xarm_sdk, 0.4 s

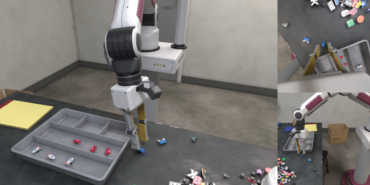R 659 213 49, 4 17 -98, 98 -21 0, 31. Camera 1122 386 466, -82 -31 -47, -36 93 1
arm.set_servo_cartesian([659.3, 212.5, 49.0, -179.9, -10.0, 77.7])
arm.set_gripper_position(183)

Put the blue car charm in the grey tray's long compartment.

arm.set_servo_cartesian([659.2, 216.6, 26.0, -179.9, -10.0, 77.7])
